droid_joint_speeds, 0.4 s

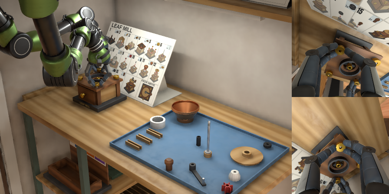R joints -38 18 85 -30 -92 -110, 499 66 124, -12 9 -99, -81 57 15, 14, tips 0 -17 145, 12 15 146, -12 13 145. L joints 1 20 81 35 -89 108, 606 176 123, -1 5 -100, 28 -96 -5, 14, tips 0 17 145, 12 -14 146, -12 -14 146. Torso joints 783. Base. Camera -571 -1283 880, 64 63 -44, 70 -72 -3

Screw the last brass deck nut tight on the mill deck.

[0.01, 0.11, -0.16, 0.03, -0.51, 0.93, 0.89, 0.000, -0.031, 0.010, 0.000, 0.020, 0.006, 0.000, 0.019, 0.007, -0.03, 0.20, -0.30, -0.08, -0.55, -0.90, 0.89, 0.000, 0.034, 0.010, 0.000, -0.020, 0.006, 0.000, -0.022, 0.007, 0.000, 0.000, 0.000, 0.000]
